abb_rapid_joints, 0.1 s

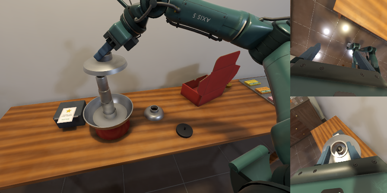R joints 107 47 -85 102 -79 55 6, 532 -81 365, 46 61 -65, 80 -60 0, 50. L joints 45 87 -19 106 95 -115 19, 342 471 269, 0 0 -100, 0 -100 0, 110. Torso joints 335. Base. Head -24 39. Camera 108 -35 514, 71 -32 -63, -41 -91 0
T_ROB_R: MoveAbsJ [107.2,46.9,-84.8,102.3,-79.3,55.0,6.1], vmax, fine, tool0;
T_ROB_R: g_MoveTo 50.5;
T_ROB_L: MoveAbsJ [45.0,87.1,-19.4,105.9,95.3,-115.1,18.6], vmax, fine, tool0;
T_ROB_L: g_MoveTo 110.0;
Set_torso [335.1];
Set_base [0.0,0.0,0.0];
Set_head [-24.1,38.9];

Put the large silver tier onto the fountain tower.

T_ROB_R: MoveAbsJ [106.3,43.6,-85.5,99.4,-78.6,53.0,3.1], vmax, fine, tool0;
T_ROB_R: g_MoveTo 40.8;
T_ROB_L: MoveAbsJ [45.0,87.1,-19.4,105.9,95.3,-115.2,18.7], vmax, fine, tool0;
Set_base [0.0,-0.2,0.0];
